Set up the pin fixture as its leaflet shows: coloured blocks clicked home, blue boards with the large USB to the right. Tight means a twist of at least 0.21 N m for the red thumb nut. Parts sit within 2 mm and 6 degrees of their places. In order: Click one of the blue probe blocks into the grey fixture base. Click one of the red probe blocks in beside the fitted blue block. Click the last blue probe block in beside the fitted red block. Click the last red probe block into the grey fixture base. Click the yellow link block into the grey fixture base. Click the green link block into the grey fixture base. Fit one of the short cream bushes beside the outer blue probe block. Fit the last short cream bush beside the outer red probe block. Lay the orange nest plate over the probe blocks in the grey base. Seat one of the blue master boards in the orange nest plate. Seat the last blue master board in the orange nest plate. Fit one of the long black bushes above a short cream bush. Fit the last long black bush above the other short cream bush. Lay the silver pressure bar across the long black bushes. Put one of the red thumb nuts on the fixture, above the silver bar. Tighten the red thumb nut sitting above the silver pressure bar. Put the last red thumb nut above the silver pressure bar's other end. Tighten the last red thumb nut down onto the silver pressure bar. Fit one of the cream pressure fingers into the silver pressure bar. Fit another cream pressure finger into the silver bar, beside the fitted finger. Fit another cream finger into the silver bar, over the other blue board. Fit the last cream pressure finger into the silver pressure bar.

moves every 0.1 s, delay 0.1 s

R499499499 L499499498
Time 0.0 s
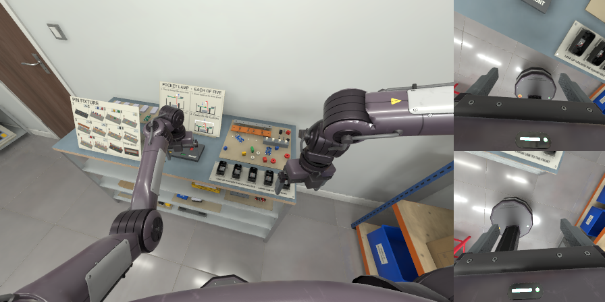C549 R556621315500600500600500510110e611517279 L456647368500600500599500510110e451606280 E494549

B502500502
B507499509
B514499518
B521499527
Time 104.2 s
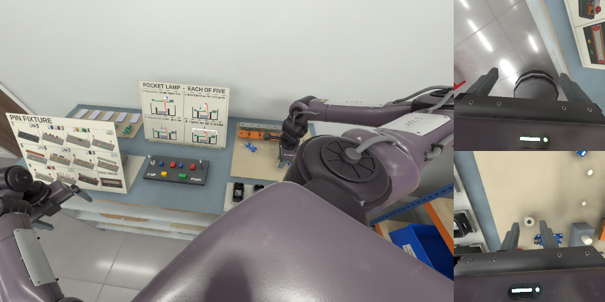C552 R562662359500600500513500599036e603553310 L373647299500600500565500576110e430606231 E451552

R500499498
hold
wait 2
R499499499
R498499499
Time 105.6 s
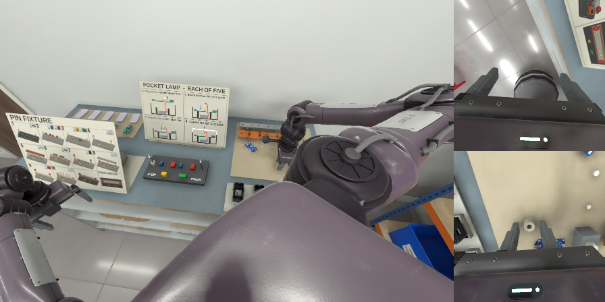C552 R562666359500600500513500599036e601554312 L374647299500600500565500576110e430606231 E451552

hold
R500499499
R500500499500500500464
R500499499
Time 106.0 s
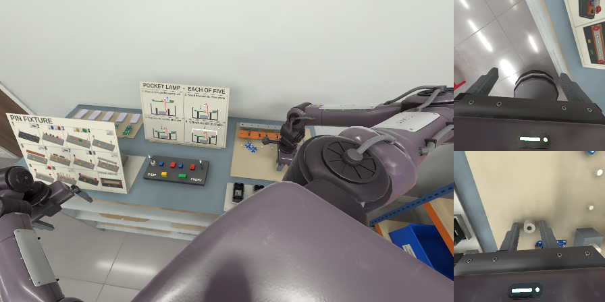C552 R562668359500600500513500599036e601555313 L374647299500600500565500576110e430606232 E451552

hold
hold
hold
hold
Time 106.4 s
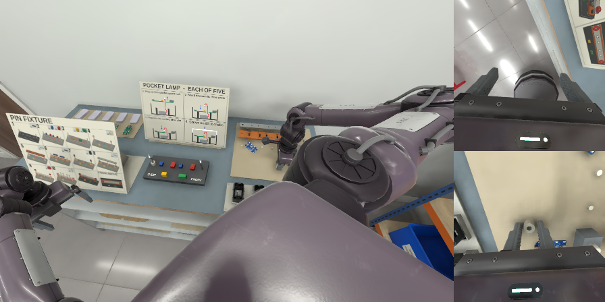C552 R562667359500600500513500599021e601555313 L374647299500600500565500576110e430606231 E451552

hold
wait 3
R499489499
R497480499
R485476497
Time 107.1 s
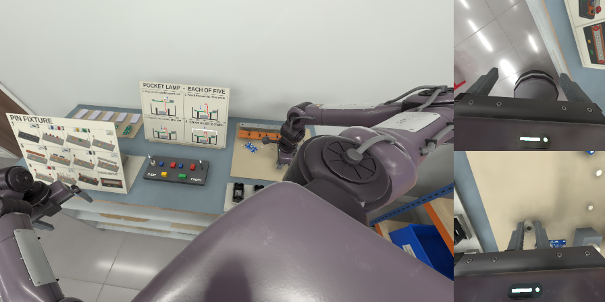C552 R562666359500600500513500599019e602554312 L374647299500600500565500576110e430606231 E451552

R471476496
R458478496
R450481496e483504527
R447484496e478504532
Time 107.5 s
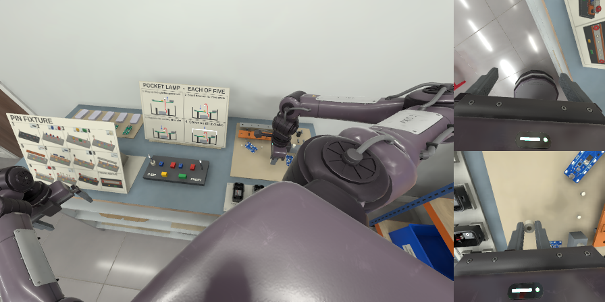C552 R550656359500600500513500599019e600554315 L373647299500600500565500576110e430606232 E451552

R447485495
R447485494
R447485495
R447485495
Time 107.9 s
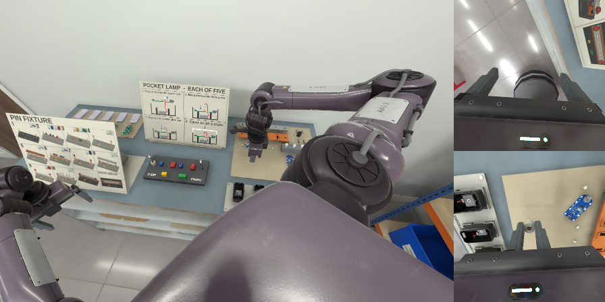C552 R527649357501600500513500599019e589554328 L374647299500600500565500576110e430606231 E451552

R447485495
R447485495
R446485495
R447486495e449489521
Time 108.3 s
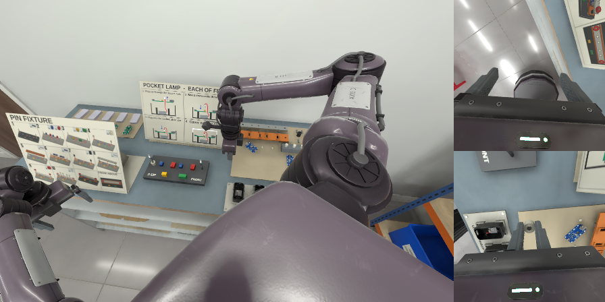C552 R501642355501600500513500599019e566551345 L374647299500600500565500576110e431606231 E451552

R449489495
R455495496
R464502496e460492508
R479509497500500501500e473495504 Le497496501
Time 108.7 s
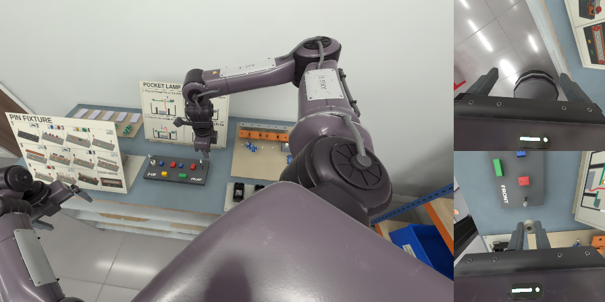C552 R480639354501600500513500599019e547546350 L374647299500600500565500576110e431605231 E451552

R493513498
R500510499
hold
hold
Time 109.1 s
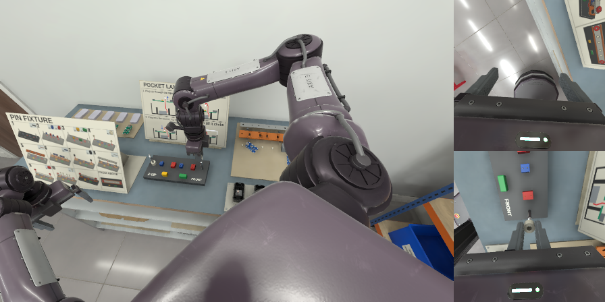C552 R476643354500600500513500599019e545547351 L374647299500600500565500576110e431606231 E451552

hold
hold
hold
hold
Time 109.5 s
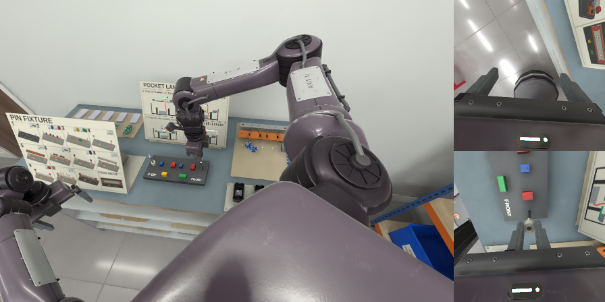C552 R476644354500600500513500599019e544547351 L374647299500600500565500576110e431606231 E451552

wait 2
R501500498
R501503498
R501505499
R501505499
R500504498
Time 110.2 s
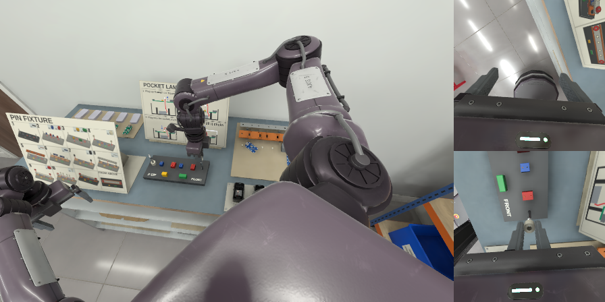C552 R476645354500600500513500599019e544548351 L374647299500600500565500576110e431606231 E451552

R500504498
R500505499
R501505499
R501505499
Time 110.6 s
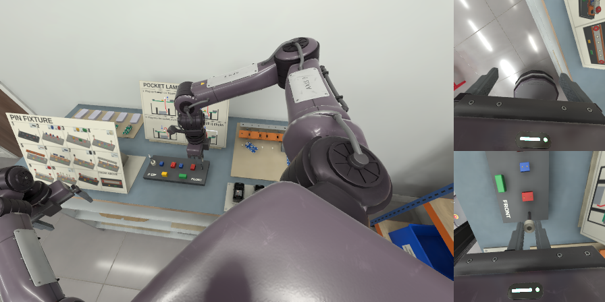C552 R476648354500600500513500599019e544549351 L374647299500600500565500576110e431606231 E451552

R501504499
R500504499
R500505498
R500504498
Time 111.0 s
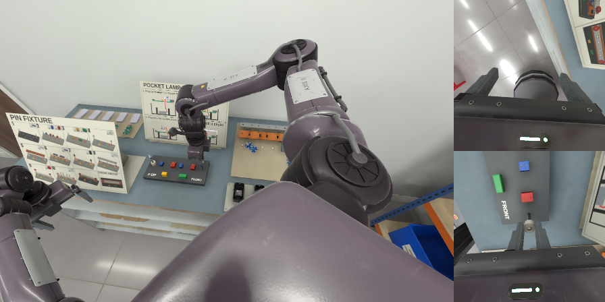C552 R476650354500600500513500599019e543550351 L374647299500600500565500576110e431606231 E451552

R500499499
hold
hold
hold
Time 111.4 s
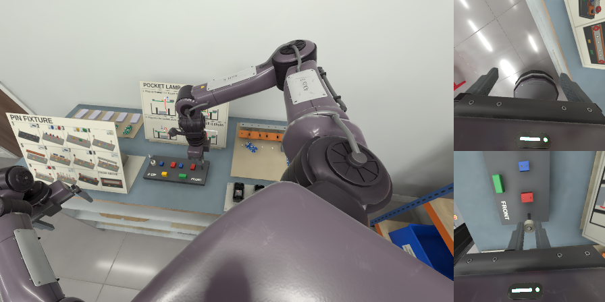C552 R476650354500600500513500599019e543550351 L374647299500600500565500576110e431606231 E451552

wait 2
R500499498
R500498498
hold
R501498498
hold
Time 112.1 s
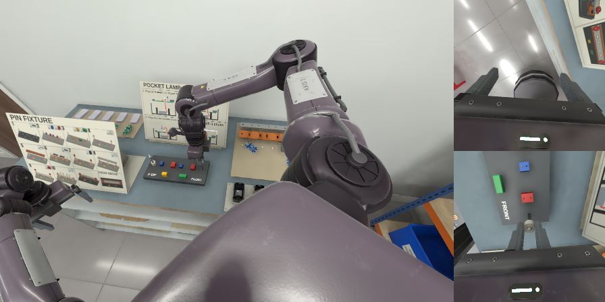C552 R476650354500600500513500599019e543550351 L374647299500600500565500576110e431606231 E451552

R500500499
R500502499
R500504498
hold
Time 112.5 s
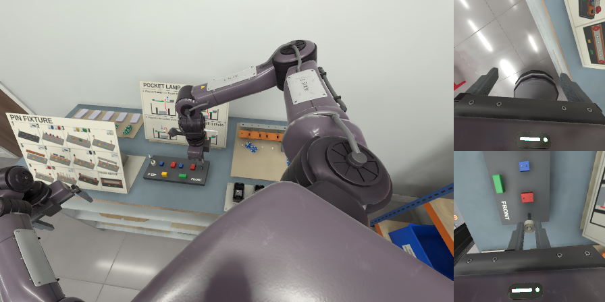C552 R476651354500600500513500599019e543550351 L374647299500600500565500576110e431606231 E451552

hold
hold
hold
R501505499
R501511499
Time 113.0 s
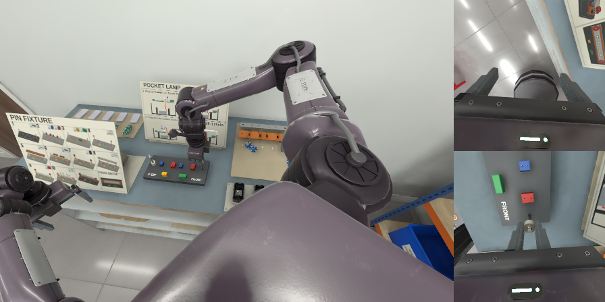C552 R476651353500600500513500599019e543550351 L374647299500600500565500576110e431606231 E451552

R500516499
R500518498
R500517498
R500514499
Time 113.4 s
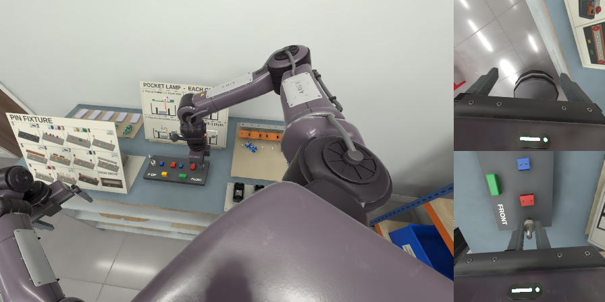C552 R476658353500600500513500599019e541553351 L374647299500600500565500576110e431606231 E451552

R501511499
R500507499
hold
hold
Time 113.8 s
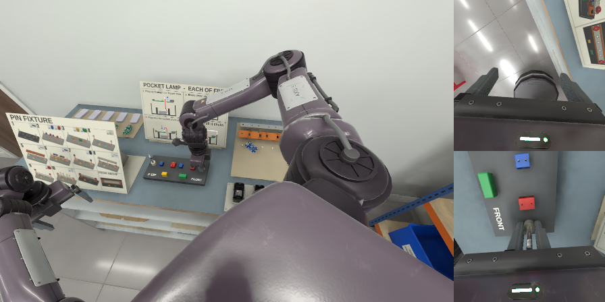C552 R476663354500600500513500599019e540555351 L374647299500600500565500576110e431606231 E451552

R500500498500500500510
hold
hold
hold
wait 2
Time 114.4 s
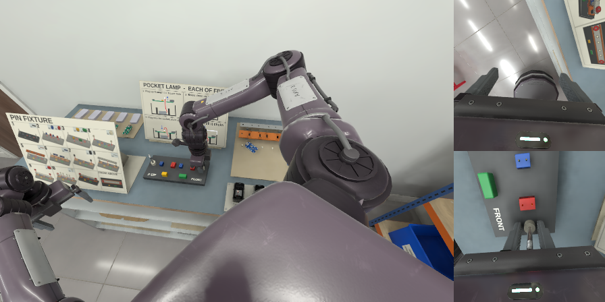C552 R476664353500600500513500599029e540555351 L374647299500600500565500576110e431606231 E451552

R500498499
hold
hold
hold
R501489499
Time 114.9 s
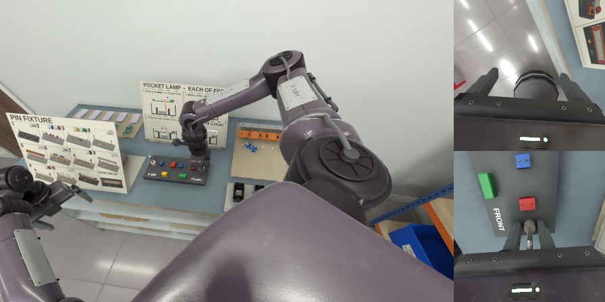C552 R476663353500600500513500599029e540555351 L374647299500600500565500576110e431606231 E451552

R501478499
R501468499e505486500 Le496497501
R505462502500500500531
R518464511
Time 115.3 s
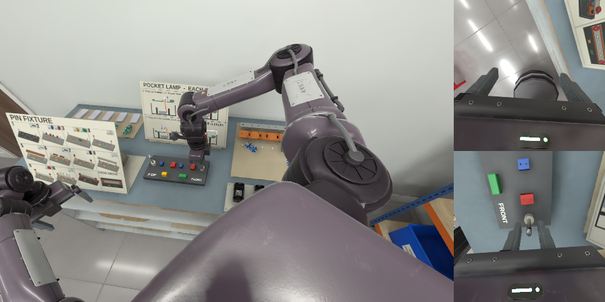C552 R477651354500600500513500599029e544550351 L374647299500600500565500576110e431606231 E451552

R532472520500500499500
R541486526
R545497529
R546504529
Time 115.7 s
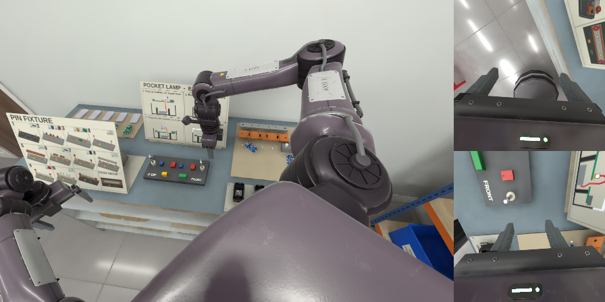C552 R491644364500600500513500599060e556548348 L374647299500600500565500576110e431606232 E451552

R545506529
R544506529
R545506530
R545506529
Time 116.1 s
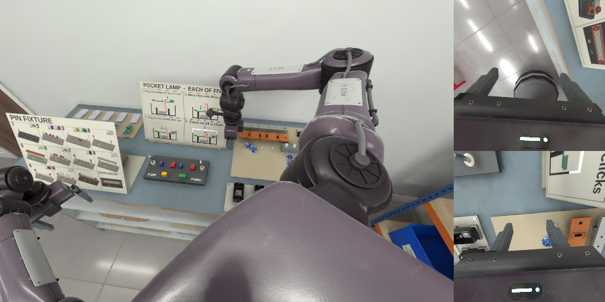C552 R513647379500600500513500599060e572551342 L374647299500600500565500576110e431606231 E451552

R545507529
R545507530
R545506530
R544507528
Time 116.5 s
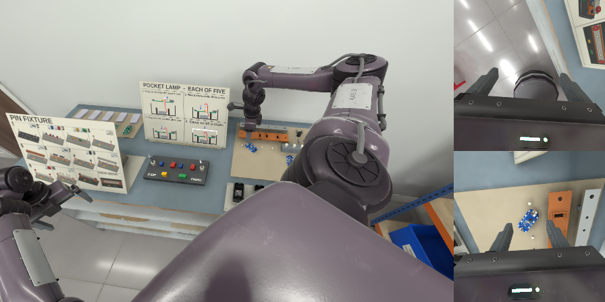C552 R533650392500600499513500599060e576553339 L374647299500600500565500576110e430606231 E451552

R542510527
R536513523e490500506
R528515518
R516515510
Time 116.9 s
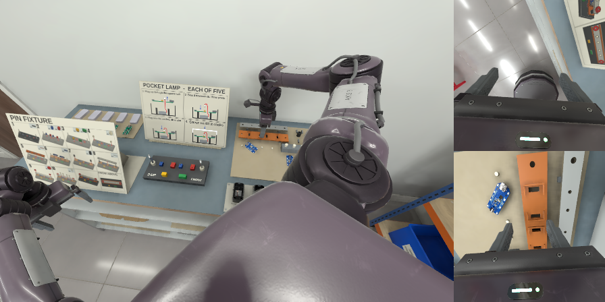C552 R548657403500600500513500599060e573553341 L374647299500600500565500576110e430606231 E451552

R507515503
R501508500
R500502498
hold
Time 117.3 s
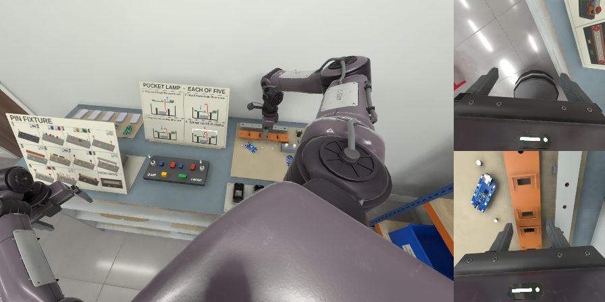C552 R550661404500600500513500599060e571554342 L374647299500600500565500576110e430606231 E451552

hold
hold
hold
R500504498
R500510498
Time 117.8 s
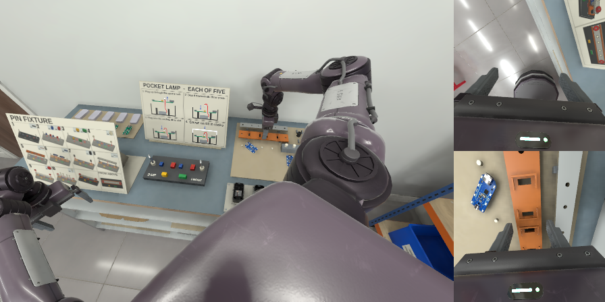C552 R550662404500600500513500599060e571555342 L374647299500600500565500576110e430606231 E451552

R500513498
R500511498
R500506498
hold
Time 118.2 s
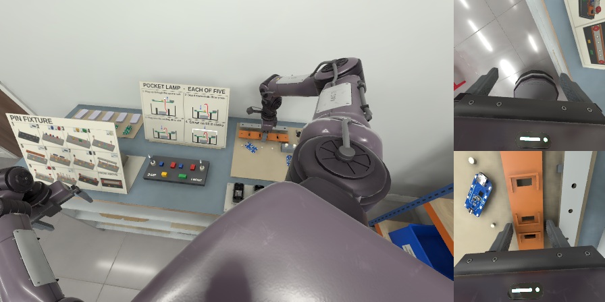C552 R550667404501600500513500599060e569556343 L374647299500600500565500576110e430606231 E451552

hold
R500498499500500500460
R500498499500500500460
R500499498500500500460
R500499498500500500460
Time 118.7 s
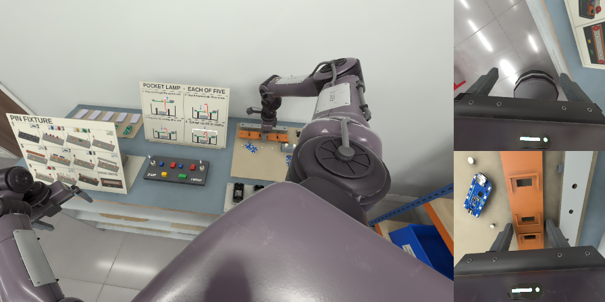C552 R550667404500600500513500599050e569556343 L374647299500600500565500576110e430606231 E451552

R500499498500500500490
R500499498500500500490
R500499498500500500490
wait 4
R500490498
R500480495
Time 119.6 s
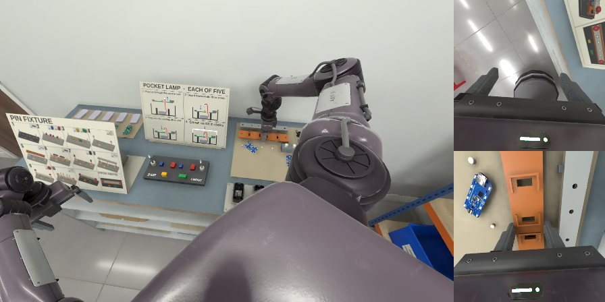C552 R550667404500600500513500599049e569556343 L374647299500600500565500576110e430606231 E451552

R498474486
R497473475
R496475463
R493478455
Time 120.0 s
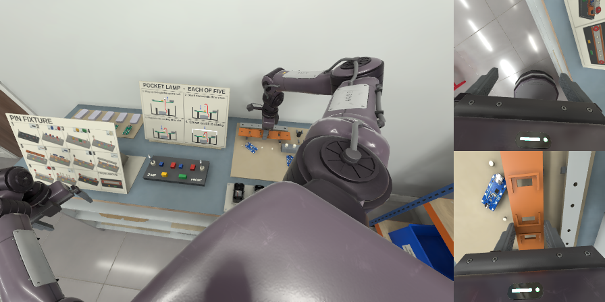C552 R549658398501600500513500599049e578553338 L374647298500600500565500576110e430606231 E451552

R486482454
R477484457e514505485
R466486464
R458489472
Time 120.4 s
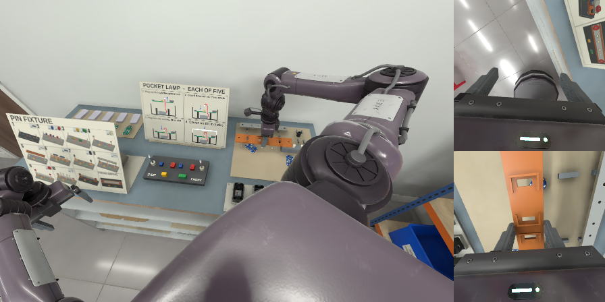C552 R543649380500600500513500599049e589554329 L373647299500600500565500576110e430606232 E451552

R453491479500500500500
R450493485
R449494488
R449494489
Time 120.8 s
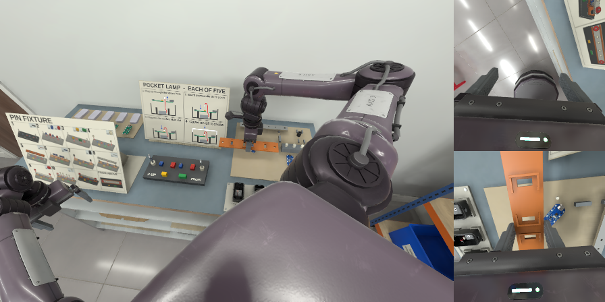C552 R521645370501600500513499599049e579552337 L374647299500600500565500576110e430606232 E451552

R449493489e462493524
R449493489e458491521
R449493490
R450493490
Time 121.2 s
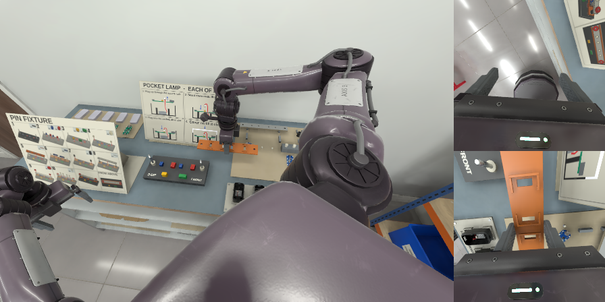C552 R501643366501600500513500599049e567550344 L374647299500600500565500576110e430606231 E451552

R449494489
R449494489
R449494489e448491506
R450494490e447487502
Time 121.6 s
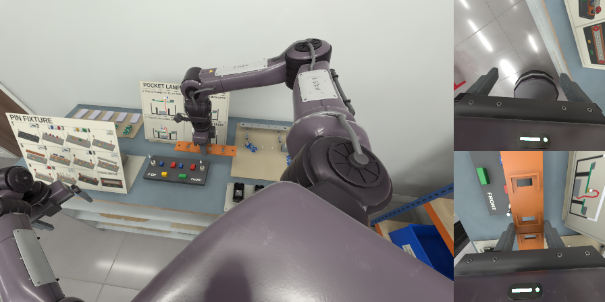C552 R479641362501600500513500599049e547549350 L374647299500600500565500576110e431606231 E451552

R451495491
R453498490
R461503491
R470508493
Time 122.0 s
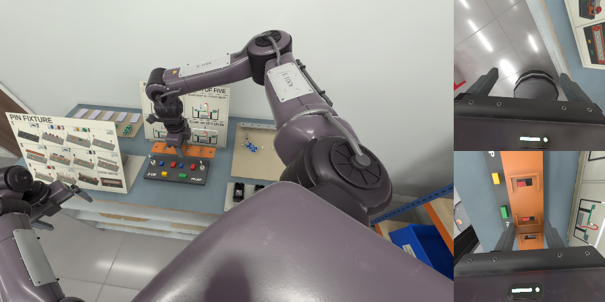C552 R455640358501600500513500599049e522546350 L374647299500600500565500576110e431606232 E451552

R483513495
R495514498
R501508499
R501501499
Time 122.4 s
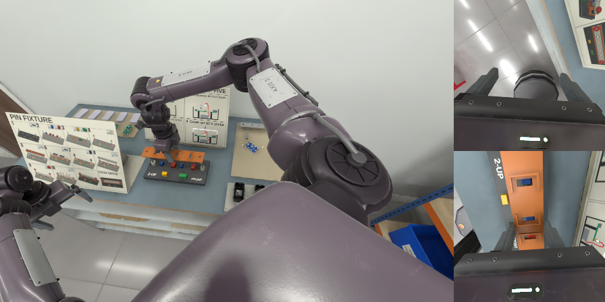C552 R448646357501600500513500599049e517549348 L374647299500600500565500576110e432606231 E451552

hold
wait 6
R501499498
hold
hold
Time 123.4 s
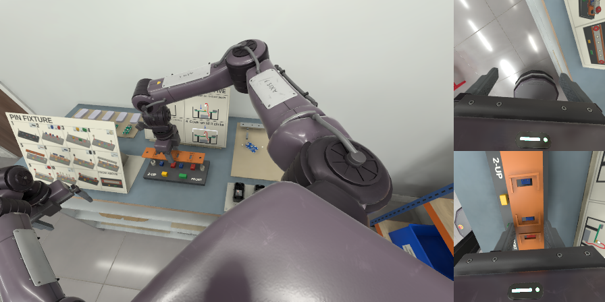C552 R448646357500600500513500599049e517549348 L374647299500600500565500576110e431606231 E451552

hold
R501500499
R501502499
R501504498
R500504498
R500504499
